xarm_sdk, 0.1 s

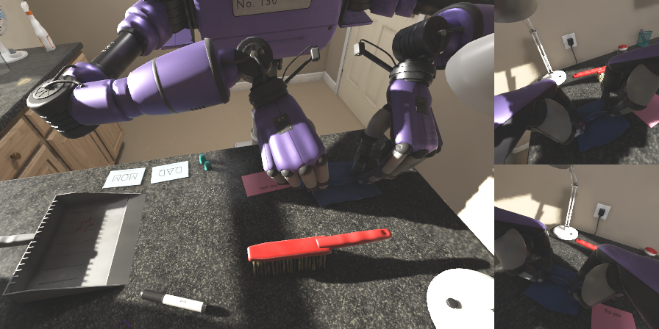R 673 11 935, -1 38 -93, 100 -1 -1, 0, tips 28 71 215, 29 96 217, 12 79 110, -18 75 98, -39 73 89. L 673 127 935, -2 -37 -93, -100 1 2, 0, tips 28 -69 215, 29 -97 217, 11 -79 109, -17 -75 98, -38 -73 89. Camera 1068 -201 1423, -71 5 -70, 14 99 -7
right.set_servo_cartesian([672.6, 10.9, 934.6, -179.3, -22.1, 89.1])
right.set_gripper_position(0)
right.move_thumb(28.2, 70.6, 215.3)
right.move_index(28.7, 95.5, 217.1)
right.move_middle(11.7, 79.0, 109.7)
right.move_ring(-17.8, 75.3, 98.0)
right.move_little(-38.6, 73.0, 89.3)
left.set_servo_cartesian([673.4, 127.2, 934.5, 178.8, -22.0, -90.3])
left.set_gripper_position(0)
left.move_thumb(27.9, -69.3, 215.1)
left.move_index(28.7, -97.3, 217.2)
left.move_middle(11.3, -78.8, 109.4)
left.move_ring(-17.5, -75.3, 98.1)
left.move_little(-38.5, -73.5, 89.3)

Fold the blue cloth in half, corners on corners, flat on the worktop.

right.set_servo_cartesian([672.0, 11.3, 929.9, -179.1, -22.0, 89.1])
right.move_thumb(27.3, 79.8, 212.2)
right.move_index(29.9, 86.6, 214.1)
right.move_middle(11.5, 78.4, 109.6)
right.move_ring(-18.1, 75.9, 97.1)
right.move_little(-37.1, 72.1, 90.1)
left.set_servo_cartesian([673.5, 126.8, 931.4, 178.7, -22.0, -90.3])
left.move_thumb(28.0, -78.2, 212.1)
left.move_index(29.9, -88.3, 214.2)
left.move_middle(11.2, -78.9, 109.5)
left.move_ring(-18.3, -75.5, 98.3)
left.move_little(-37.6, -73.4, 89.4)
